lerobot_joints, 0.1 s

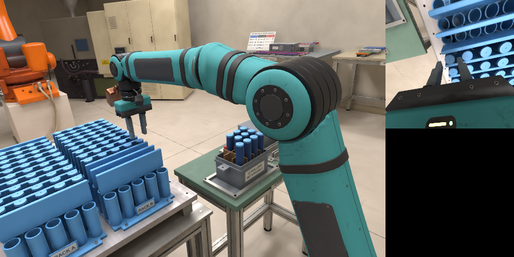R joints 22 16 77 0 87 1, 765 -284 196, 0 0 -100, 39 92 0, 36. Camera 211 358 536, 43 -82 -38, -90 -44 -8
{"j1.pos": 22.0, "j2.pos": 15.9, "j3.pos": 77.4, "j4.pos": 0.0, "j5.pos": 86.6, "j6.pos": 1.2, "grip.pos": 32}

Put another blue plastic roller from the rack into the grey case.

{"j1.pos": 22.0, "j2.pos": 16.0, "j3.pos": 79.9, "j4.pos": 0.0, "j5.pos": 84.0, "j6.pos": 1.3, "grip.pos": 32}
